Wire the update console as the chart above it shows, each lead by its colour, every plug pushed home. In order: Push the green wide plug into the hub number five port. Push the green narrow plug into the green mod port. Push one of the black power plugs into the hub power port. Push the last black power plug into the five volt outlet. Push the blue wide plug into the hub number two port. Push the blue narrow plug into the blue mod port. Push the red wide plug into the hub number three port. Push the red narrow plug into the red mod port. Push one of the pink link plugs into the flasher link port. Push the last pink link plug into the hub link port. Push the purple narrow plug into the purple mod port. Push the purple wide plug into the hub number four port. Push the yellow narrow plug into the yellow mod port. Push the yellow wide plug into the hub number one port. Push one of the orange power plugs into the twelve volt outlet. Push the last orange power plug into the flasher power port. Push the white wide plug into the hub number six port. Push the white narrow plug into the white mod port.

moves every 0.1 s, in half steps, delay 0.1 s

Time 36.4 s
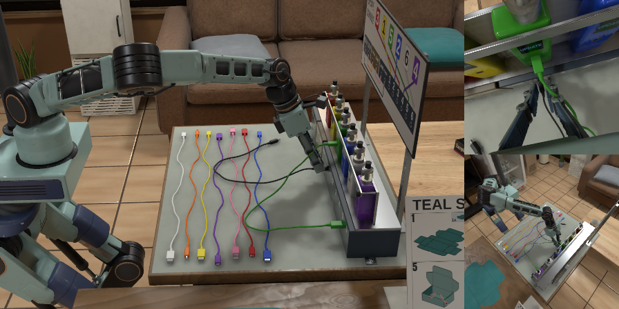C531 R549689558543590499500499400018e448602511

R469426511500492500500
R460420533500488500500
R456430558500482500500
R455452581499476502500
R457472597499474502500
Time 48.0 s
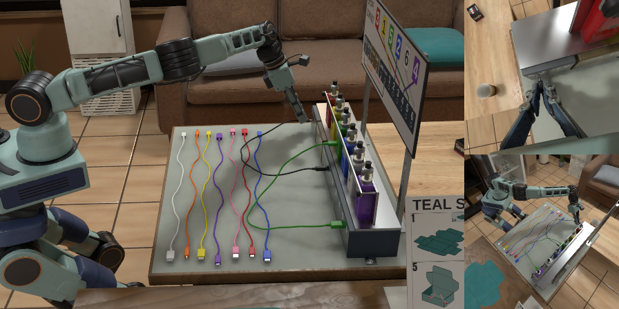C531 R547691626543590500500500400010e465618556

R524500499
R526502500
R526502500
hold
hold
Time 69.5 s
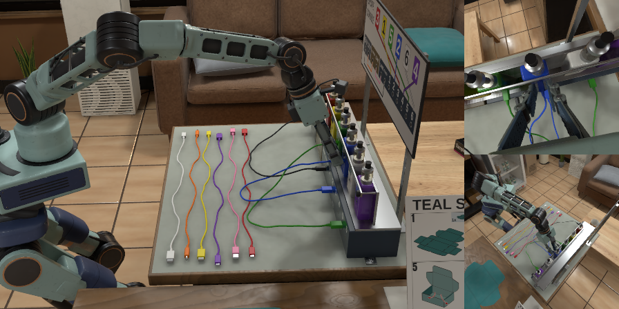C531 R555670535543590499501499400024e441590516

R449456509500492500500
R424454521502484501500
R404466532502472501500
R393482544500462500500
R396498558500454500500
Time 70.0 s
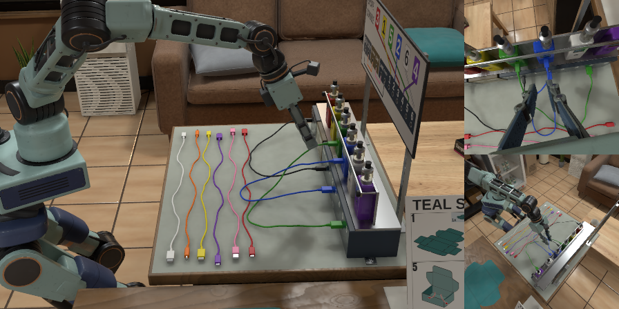C531 R534661542543590507520499402024e423577510

R409508573501452503500
R428520585501450503500
R445526592501448503500
R463532595501448503500
R473534597501450503500
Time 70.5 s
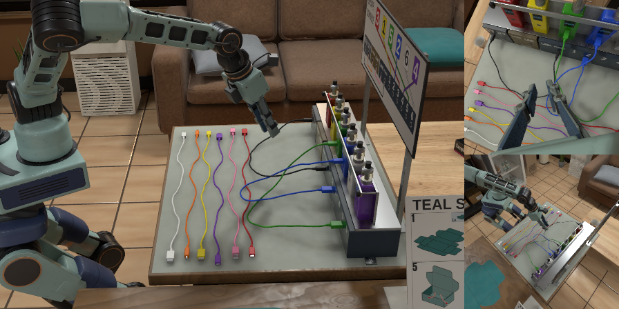C531 R516666564535590525561498421024e419579504

R479532597501450503500
R480532596502450501500
R479534597502450501500
R477536601500452500500
R479536604500452500500
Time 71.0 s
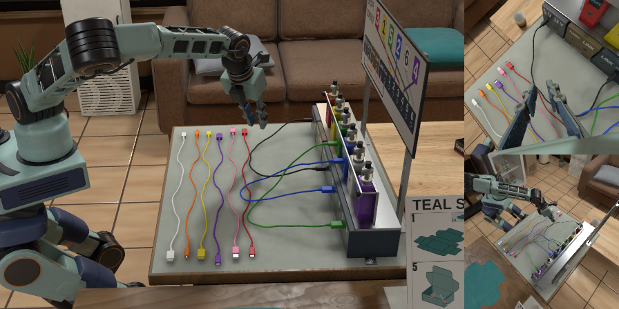C531 R510675590519591538590499456024e435591506

R478540606500452500500
R477544601502456501500
R479544593501462498500
R483542577501470498500
R488538560500478500500
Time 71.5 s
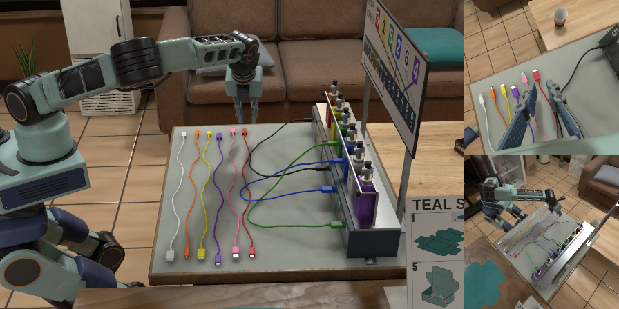C531 R505687616503591542600499493024e451604519

R491530542500488500500
R494522530501494498500
R496510514
hold
hold
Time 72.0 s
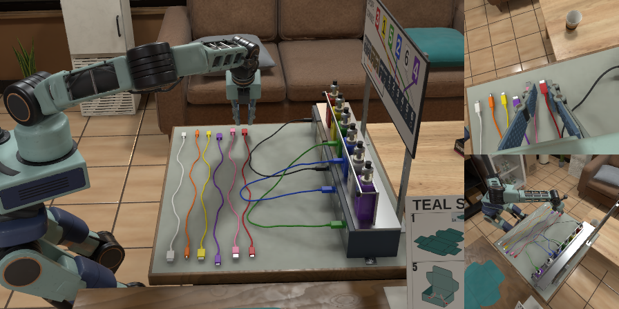C531 R503692623501591542600499500024e455608523

hold
R502516496502498501500
R502532494
R502536496
R500528500
R500520500
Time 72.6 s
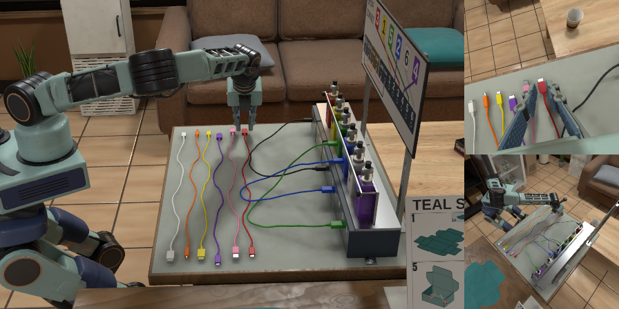C531 R504698622500590543600499501024e456611523

R500516500
hold
hold
R500504500498500499476
hold
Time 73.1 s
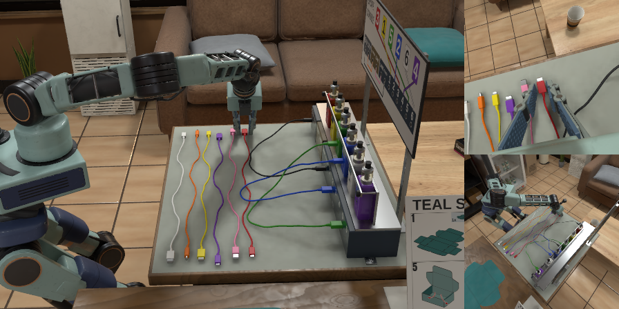C531 R504700622500590543600499501024e456612523

R500504500500500500500
hold
hold
hold
hold
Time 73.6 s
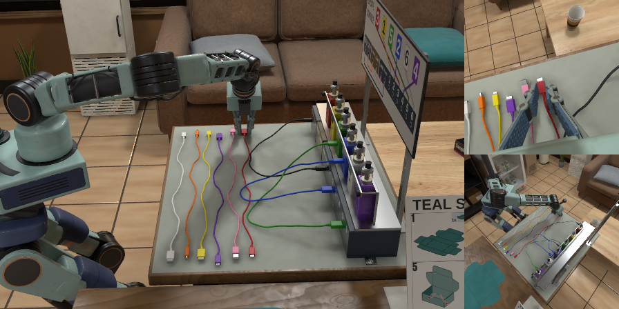C531 R503700622500590543600499501016e456612523

hold
R496484498
R490466498500504500500
R483460499500520500500
R481466499500536500500
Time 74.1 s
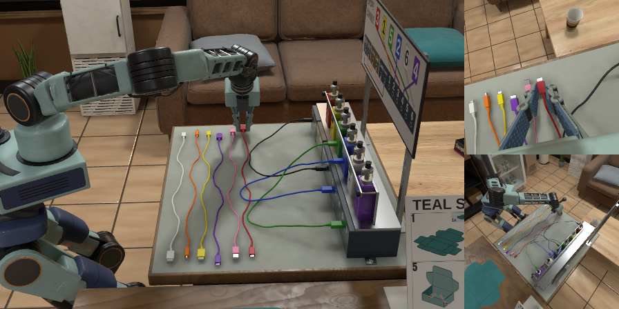C531 R502695622503591542600499495016e454607522

R477470497500546500500
R474472496499548502500
R469474496499550502500
R467478495499550502500
R467480495499550502500
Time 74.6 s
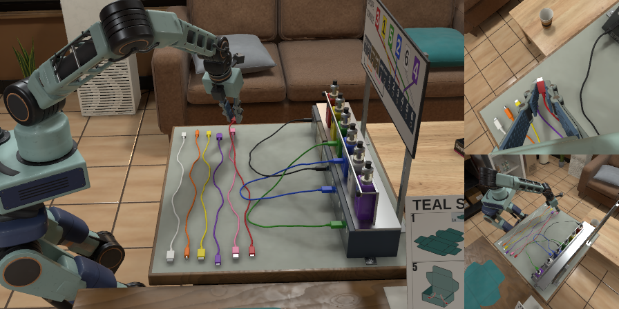C531 R494687621521590537587499451016e441582528

R466482494499550502500
R463484495500550500500
R461486495500550500500
R462488493499550502500
R463488489499552502500e446460556
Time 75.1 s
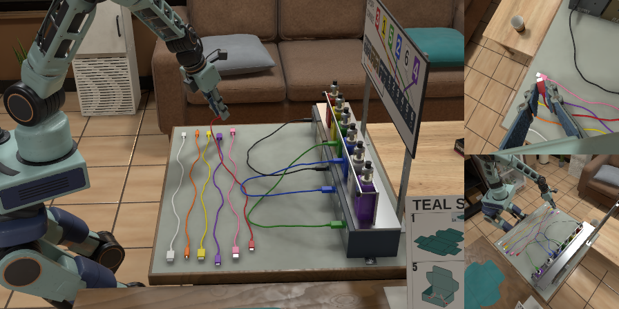C531 R484683619535590524557500417016e422562548

R463488485500552500500e460474533
R464488478500552500500e472484516
R466488468499552502500e472486510
R470490453499548502500e461484510
R476490423500536500500e436476502
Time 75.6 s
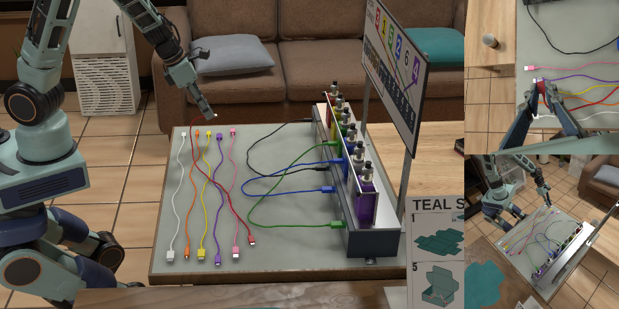C531 R475680612542590505513500401016e412556554

R481488395500524500500
R491490381499512502500
R499496383
R504498391e431488525
R504496406e448492532
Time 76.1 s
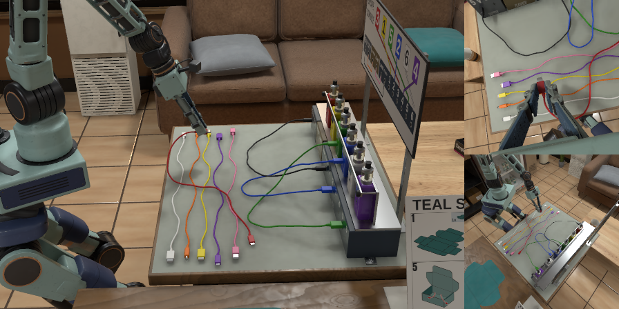C531 R473678582542591501501500400016e390550555

R506494414
R508496408
R509496404
R520496400
R535494391
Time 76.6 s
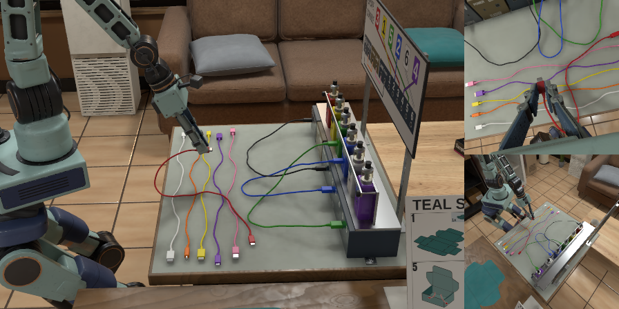C531 R476677557543590500501500400016e386550556

R553494392
R571496406
R592498424498500499500
R608498443e569538416
R616500460e572548415
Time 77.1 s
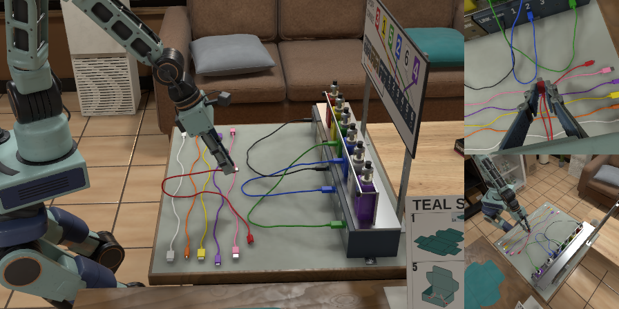C531 R497676533542591501502500400016e401556532

R622502466e577560413
R621508470e578570422
R620514472e581576434
R615526474e581584445
R606538479e578582463
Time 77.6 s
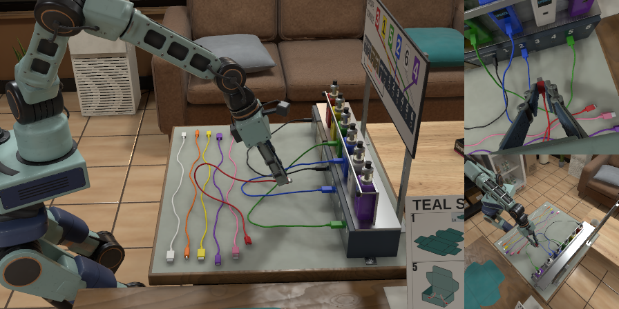C531 R528680524541591501502500400016e423576511

R589544489e568576478
R568544498497502497500e554566486
R549536503
R533526505
R517514505
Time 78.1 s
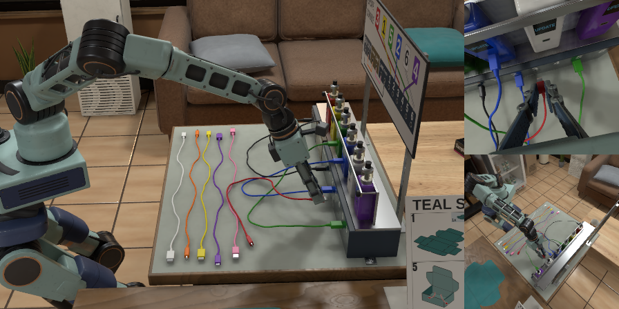C531 R545691522542591499501499400016e437593507

hold
R504500502
hold
hold
R499500502501500498500
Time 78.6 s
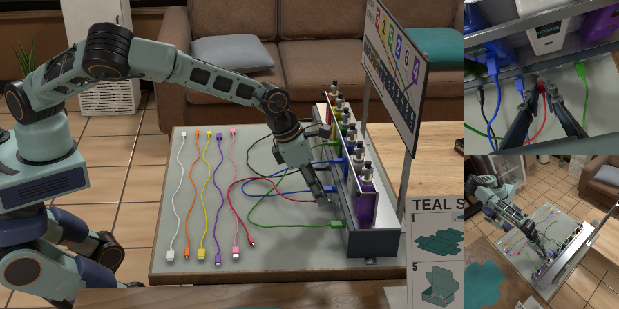C531 R546691522542591499501499400016e437593507

hold
hold
hold
R504500500
R506500500
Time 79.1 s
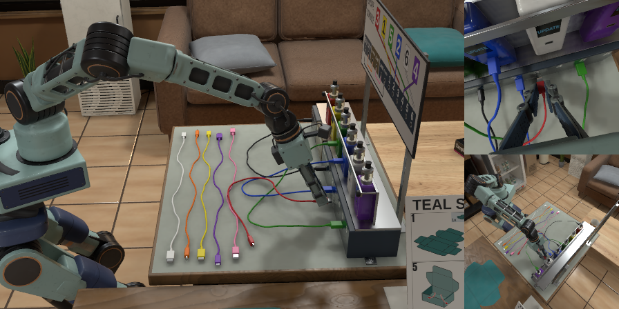C531 R546691522543590499501499400016e437593507

R508500501
R506500500
R509500499
R513500499
R517500501
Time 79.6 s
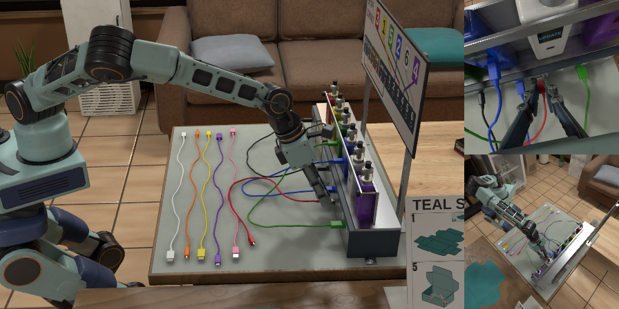C531 R548691522543590499501499400016e439595508

R523500501
R526500500501500498500
R524500499
hold
hold
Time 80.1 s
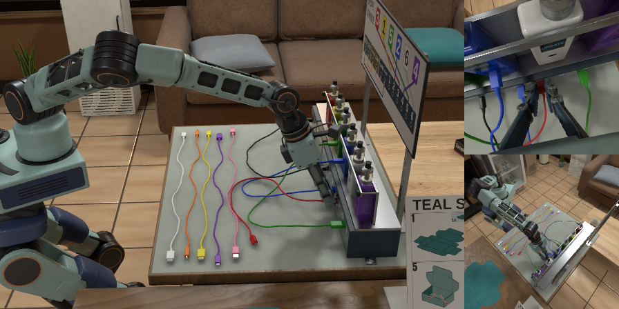C531 R550691522541591500501499400016e441598508

hold
hold
hold
R509500499
R500502500500500496510
R498500499500500496508
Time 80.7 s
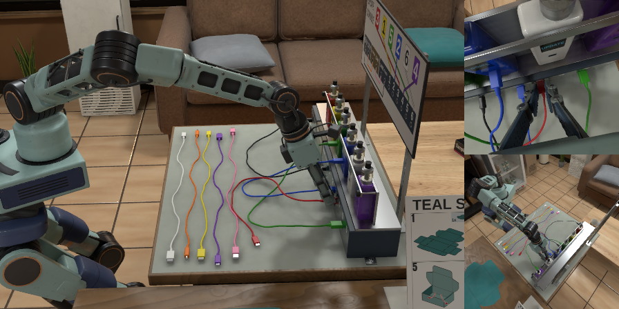C531 R550691522542591499500499400016e440597508

R498500499501500498500
hold
R500498500
R491486501
R477472499
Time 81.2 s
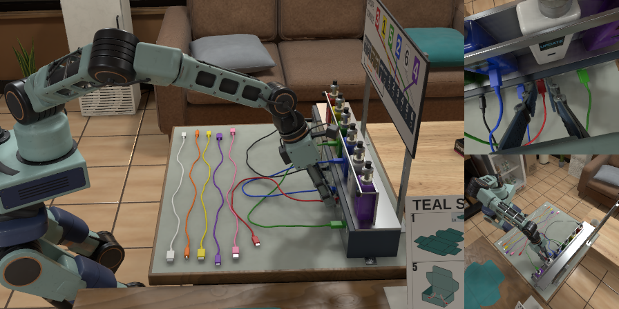C531 R550691522543590500500500400024e439595507

R462462493500510500500
R450462484500520500496
R448472478500532500500e463450511
R449486472499542502500e471466507
R454494474501546503500e479478504
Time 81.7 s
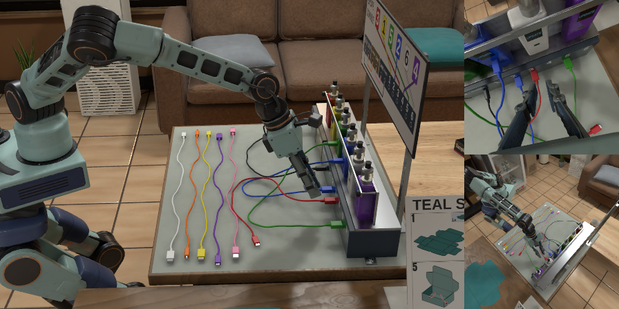C531 R538682519543590492482500402020e429583509

R459498474501546503500e486486503
R462502476500546500500e491488505
R464506476500546500500e496494505
R462506476500548500500e499498502
R462508476499546502500e502504496
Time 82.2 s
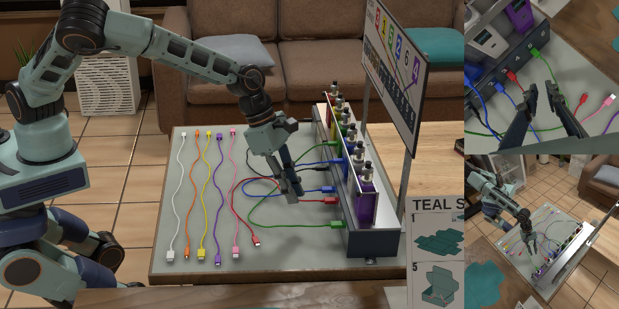C531 R527682512536590475442500418020e427580510

R464510476499546502500e506502502
R465510475500546500500e508500508
R462512476500548500500e507508499
R461514475501546503500e508514492
R462518476501542503500e508510497
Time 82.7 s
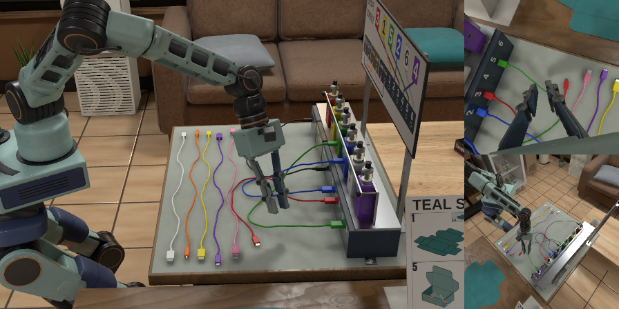C531 R517685505522590463413501450020e428582509

R466518477500540500500e508512492
R469520481500534500500e505520483
R471518481500528500500e502516484
R476516486499518502500
R481512488499508502500
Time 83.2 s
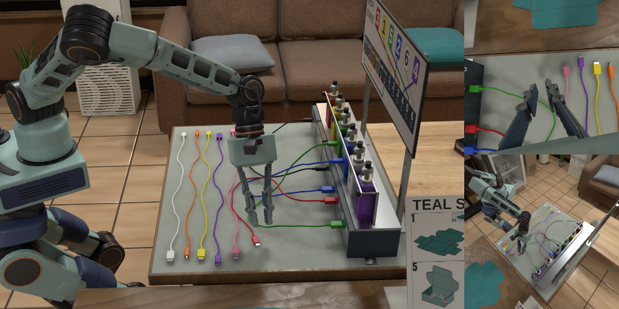C531 R509690500509590458402501480020e429585506

R488508493500504500500
hold
hold
hold
R501508503500494500500
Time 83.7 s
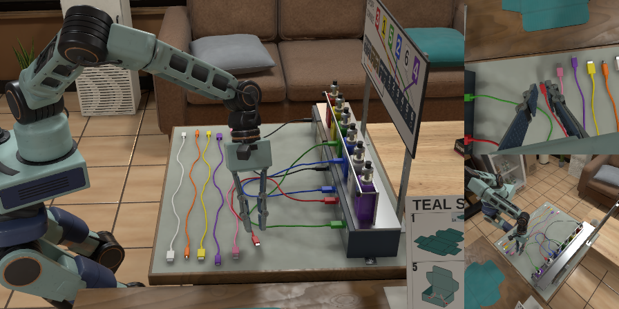C531 R506691499508590458402501483020e428585506

R500518506499490502500
R500522506499490502500
R500522506500490500500
R498522504
R499524502
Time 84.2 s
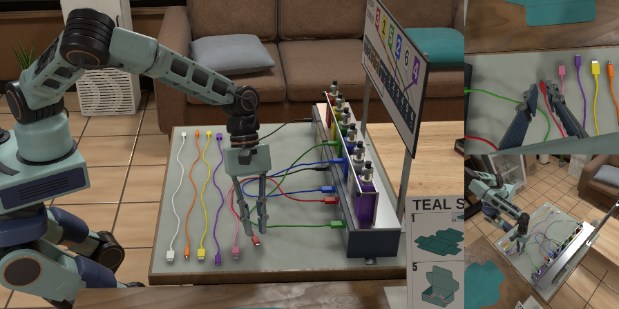C531 R506696500511590458403500475020e429586505

R502522501
R501514498
R498506499
hold
hold
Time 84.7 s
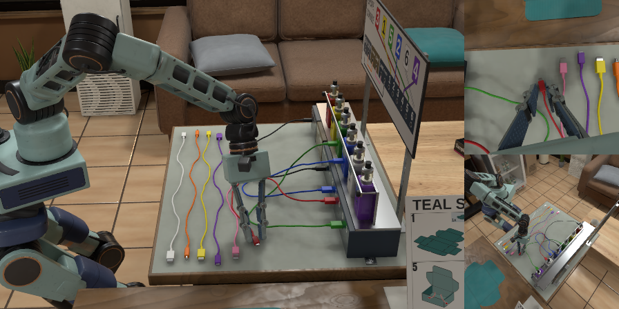C531 R507700500511590458403500475020e430588505

R498504499502500501490
R498504499502500501490
R498504499500500500491
R500504500500500500494
R500504500499500502494
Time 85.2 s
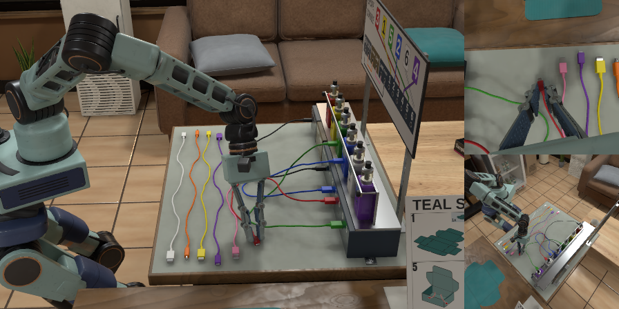C531 R506700500511590459403500475012e430588505

R500504500500500500494
R500504500500500500500
hold
hold
R502486505
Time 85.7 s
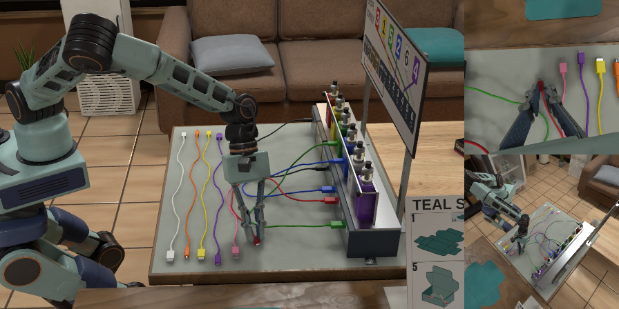C531 R506700500511590458403500474012e430588505

R504466512500498500500
R507442529500492500500
R510430550500484500500
R511436574500478500500
R510446595499474502500
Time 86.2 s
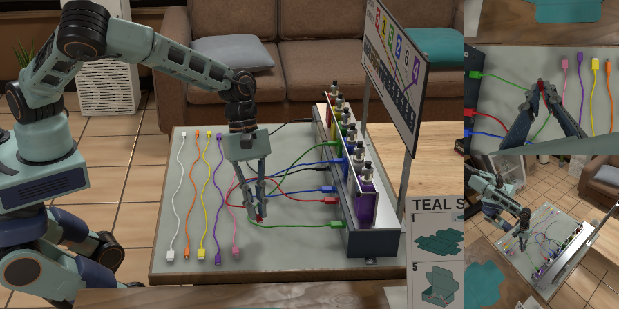C531 R508686511516590460407501464012e426580509

R512458607499470502500
R512466611500466500500
R511470613500462500500
R512470611502460501500
R512470611502460501500
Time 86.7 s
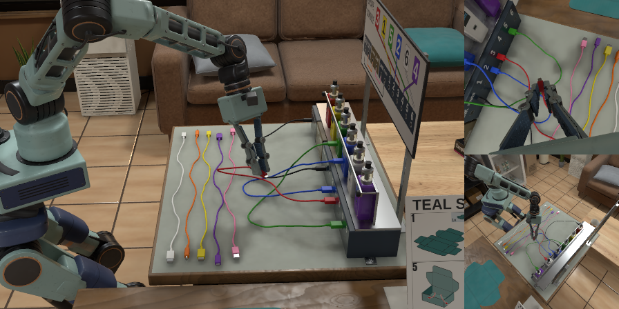C531 R512676540527590466423499436012e428576518

R511468613502458501500
R512468611500458500500
R514468612501458498500
R515470610501458498500
R517470611502458501500
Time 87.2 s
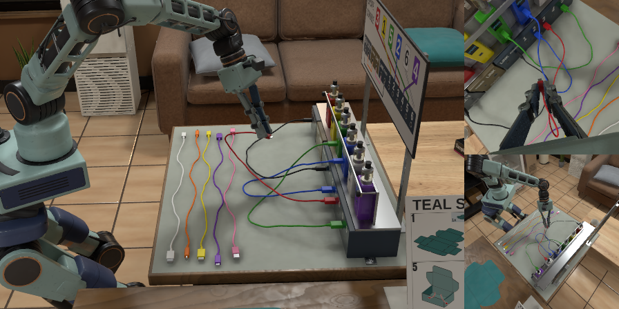C531 R515667571538590479454499411012e432575525

R529476607502460501500
R547484602500460500500
R573498580501462498500
R592512554503468499500
R596524529503472499500
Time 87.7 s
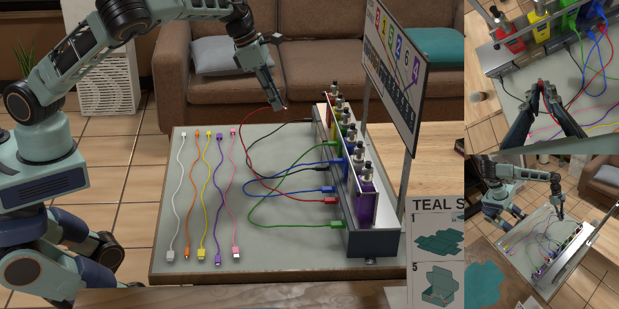C531 R531665594542591494487499401012e446585533

R591526516501478498500
R578524504502484496500
R563522500502490496500
R546516498
R530510500499498497500
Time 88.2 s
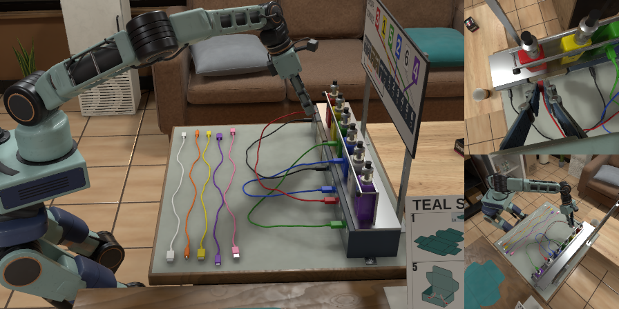C531 R549671597542591500500500400012e455598538

R514504497
hold
R501500498
hold
hold
R504500500
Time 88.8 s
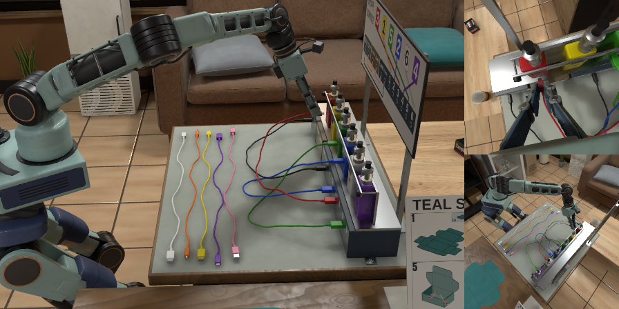C531 R551671597543590500501499400012e456599539

R506500500
R508500501
R508500501
R509500499
R509500499
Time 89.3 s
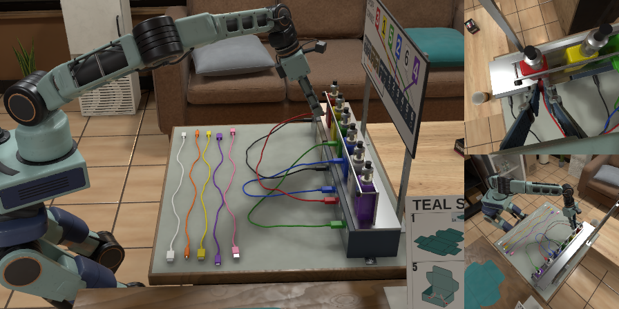C531 R553671597543590500501499400012e457601540

R515500500
R520500500
R522500498
R522500500
R517500501
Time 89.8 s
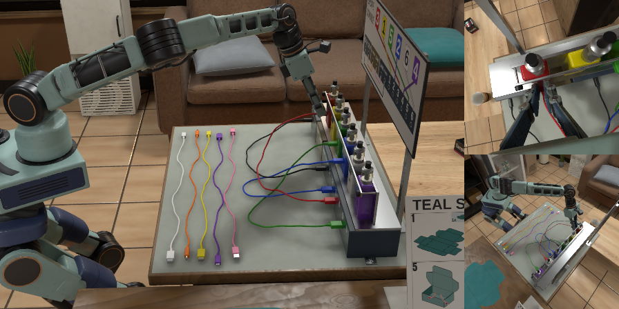C531 R555671597541591499501499400012e458603542

hold
hold
R507500499
R501500498502500494510
R498500499
hold
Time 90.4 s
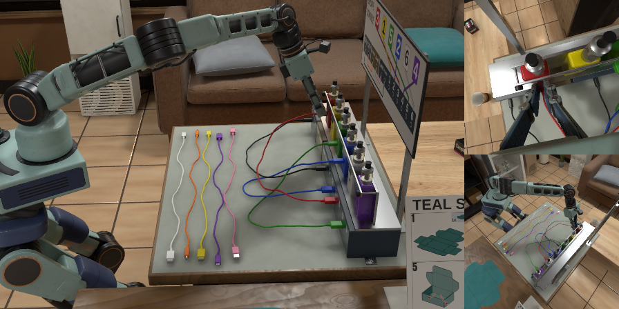C531 R555671597543590500500499400016e458602541

R499500502500500500500
R498498499
R489486500
R476470501500498500500
R455458503500490500500
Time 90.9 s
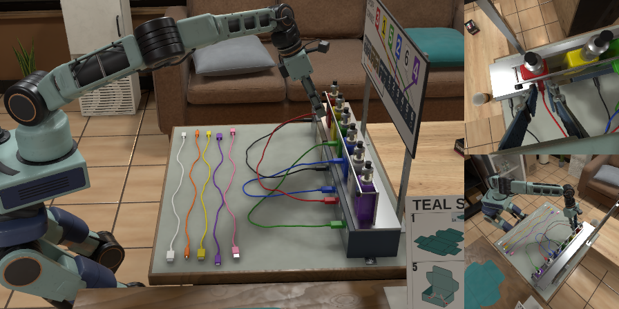C531 R553669597543590500501500400022e456599540

R436456504500480500500
R422464505500468500500
R419478507500458500500
R422492511501454503500
R429500514501454503500
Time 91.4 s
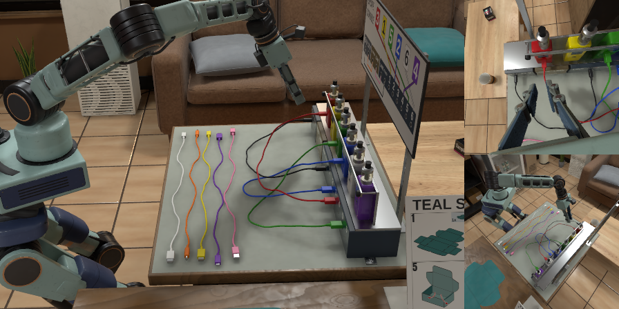C531 R535661598543590511527499404022e446590525

R432510517501452503500
R438516518501452503500
R443522522499450502500
R449526524499452502500e506540466
R454532528501454503500e513548473
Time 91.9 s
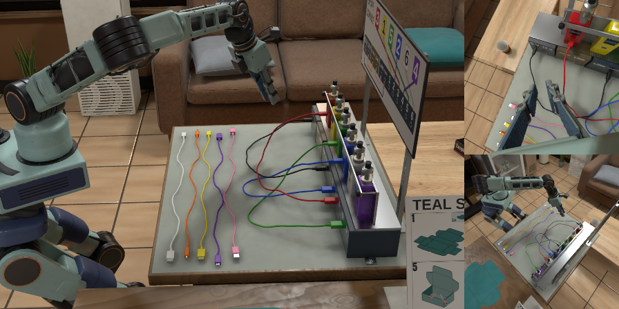C531 R518664603533590527566499425022e443595513

R457538530502452501500e517550479
R461540531500454500500e520548489
R461542531500454500500e523548497
R462546534499454502500e521534507
R461548536499452502500e520522515
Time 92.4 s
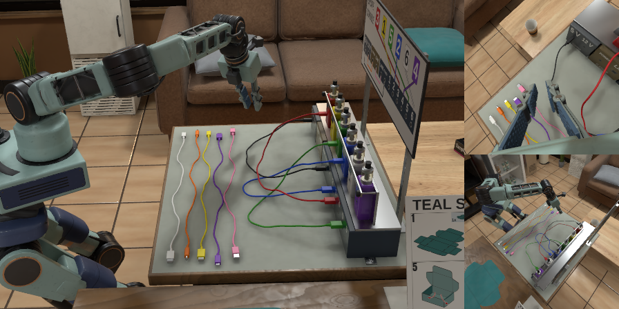C531 R507675612518590539591499459022e448607511

R463548537500456500500e518512520
R465548533500460500500e516504524
R468544530500466500500e513498525
R472540525500474500500
R479532519500482500500
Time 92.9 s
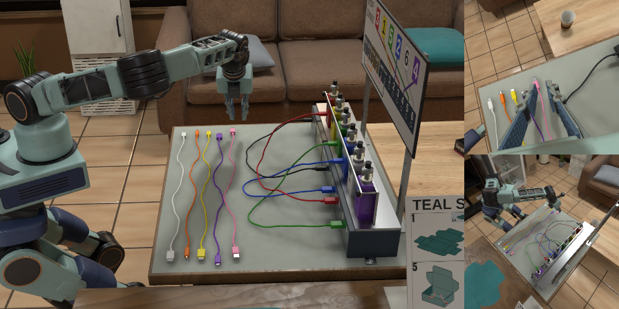C531 R498688621503591542600499495022e453609517

R485524515500490500500e506502511
R492514508e501490509
R495504502
hold
hold
